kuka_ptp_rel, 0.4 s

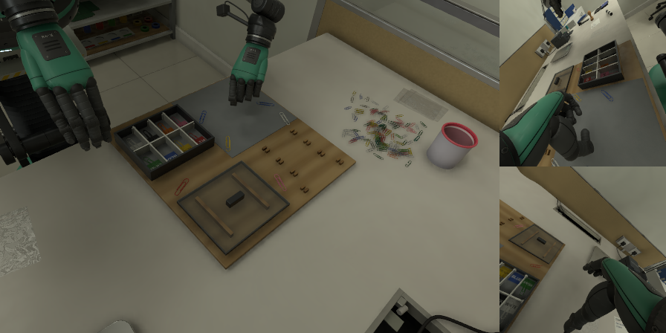R joints 116 28 -85 125 -112 97 -86, 430 9 207, 0 0 -100, 100 0 0, 96, tips 15 -12 123, 21 106 124, 4 106 125, -13 107 122, -28 104 102. L joints -37 65 47 117 105 -67 -55, 387 376 52, 2 -4 -100, -54 84 -4, 16, tips 17 -25 106, 17 -69 108, 6 -43 74, -10 -40 66, -22 -39 59. Torso joints 162. Camera 892 -104 609, -43 49 -75, 64 76 13

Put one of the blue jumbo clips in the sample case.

R: PTP_REL {A1 0.01, A2 0.04, A3 0.02, A4 0.05, A5 0.02, A6 0.02, A7 0.01}
L: PTP_REL {A1 0.75, A2 0.09, A3 -1.48, A4 -11.12, A5 0.33, A6 3.30, A7 -2.00}
L: GRIP(16.2)
